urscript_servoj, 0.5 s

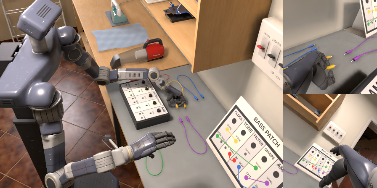R joints 76 32 -45 109 80 -58 -37, 520 -298 1132, 67 32 -67, 61 28 74, 96, tips 15 -12 123, 21 106 124, 4 106 125, -13 107 122, -28 104 102. L joints 37 35 -44 66 45 -50 12, 627 196 847, 6 -48 -87, -99 -13 0, 8, tips 18 -31 106, 18 -63 107, 7 -44 75, -10 -41 66, -22 -39 60. Torso joints 627. Base. Camera 490 -1014 2053, -4 74 -67, 100 2 -3
servoj([1.3314, 0.5573, -0.7903, 1.9054, 1.3970, -1.0207, -0.6486]) # right
rq_move(0) # right
set_thumb([0.015, -0.012, 0.123]) # right
set_index([0.021, 0.106, 0.124]) # right
set_middle([0.004, 0.106, 0.125]) # right
set_ring([-0.013, 0.107, 0.122]) # right
set_little([-0.028, 0.104, 0.102]) # right
servoj([0.6426, 0.6064, -0.7694, 1.1466, 0.7830, -0.8792, 0.2126]) # left
rq_move(234) # left
set_thumb([0.018, -0.031, 0.106]) # left
set_index([0.018, -0.063, 0.107]) # left
set_middle([0.007, -0.044, 0.075]) # left
set_ring([-0.010, -0.041, 0.066]) # left
set_little([-0.022, -0.039, 0.060]) # left
set_torso([0.627])
set_base([0.000, 0.000, 0.0000])

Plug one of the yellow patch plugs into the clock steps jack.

servoj([0.6426, 0.6059, -0.7692, 1.1467, 0.7836, -0.8782, 0.2118]) # left
rq_move(253) # left
set_thumb([0.018, -0.036, 0.106]) # left
set_index([0.019, -0.058, 0.108]) # left
set_little([-0.021, -0.039, 0.059]) # left
set_base([0.000, 0.000, 0.0001])
